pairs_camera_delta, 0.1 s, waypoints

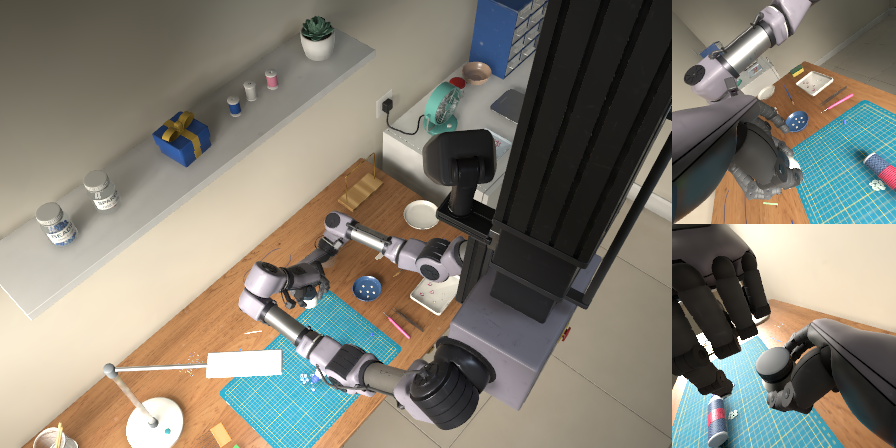R -81 205 1846, 2 100 1, -100 2 4, 48, tips 13 13 124, 23 76 126, 5 76 125, -12 43 56, -28 40 51. L -61 199 1776, 17 60 78, -74 60 -31, 36, tips 15 -11 124, 24 -82 126, 5 -43 74, -11 -40 66, -27 -38 59. Base. Camera 1719, -5 -59 -81

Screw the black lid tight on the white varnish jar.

R: position x=-3 y=-20 z=-11 rotation rx=-0.5 ry=-0.6 rz=-1.9 grip=-16 thumb thumb_x=+2 thumb_y=+20 thumb_z=-3 index index_x=+0 index_y=-9 index_z=-1 middle middle_x=+0 middle_y=-12 middle_z=-3 ring ring_x=+0 ring_y=-2 ring_z=+0 little little_x=+0 little_y=+0 little_z=+0 | L: position x=+3 y=+21 z=-4 rotation rx=+0.3 ry=-1.0 rz=+1.0 grip=-1 thumb thumb_x=+0 thumb_y=+0 thumb_z=+0 index index_x=+0 index_y=+0 index_z=+0 middle middle_x=+0 middle_y=+0 middle_z=+0 ring ring_x=+0 ring_y=+0 ring_z=+0 little little_x=+0 little_y=+0 little_z=+0 | base forward=+0 left=-1 turn_left=+0.0
